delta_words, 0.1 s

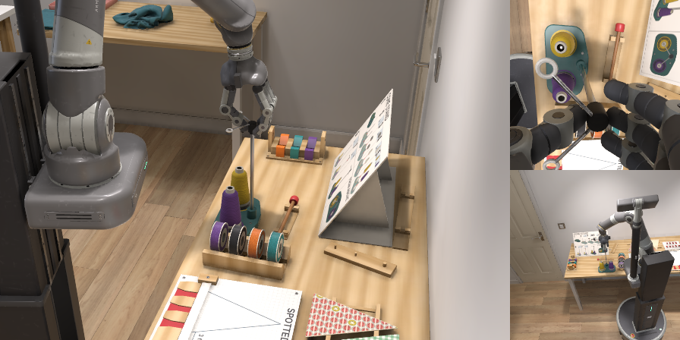R -2 710 1438, 15 99 -4, 97 -15 -20, 18, tips 0 -21 175, 30 16 177, 0 21 178, -30 18 177. Base. Camera 1010, 1 51 86, 100 -1 0

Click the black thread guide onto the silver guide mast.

R up 5 close 15t500504499i500499500m500495499r500500500 B500500500
